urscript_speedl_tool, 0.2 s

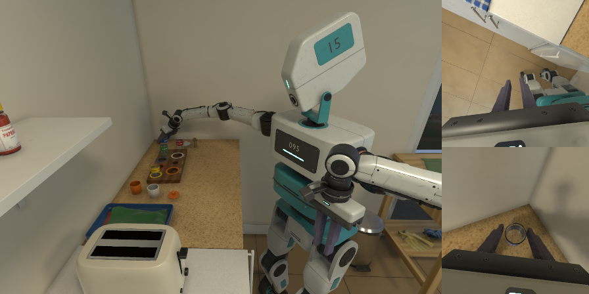R -400 677 1463, -54 76 37, 57 1 82, 66. L 257 532 461, 0 100 0, -49 0 87, 24. Base. Camera 729, -1 45 89, 100 3 0

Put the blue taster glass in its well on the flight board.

speedl(in_tool([0.007, 0.000, -0.004, 0.00, 0.00, 0.00]), a=5) # right
rq_move(132) # right
speedl(in_tool([0.000, 0.000, 0.000, 0.00, 0.00, 0.00]), a=5) # left
rq_move(207) # left
set_base([0.000, 0.000, 0.00])
